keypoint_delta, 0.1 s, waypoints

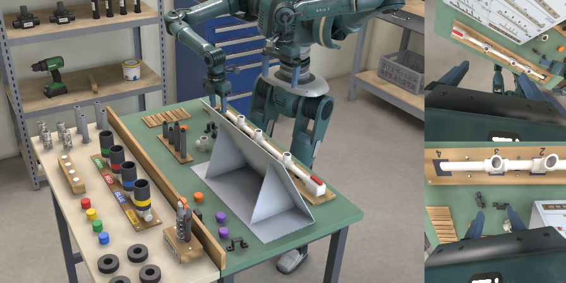R 31 867 1667, 7 99 8, 66 1 -75, 50. L 222 653 1462, 0 100 0, -69 0 72, 110. Base. Camera 997, 0 52 85, 100 -1 0

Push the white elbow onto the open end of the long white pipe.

R476502473536500506489500479 L500501500 B500500500
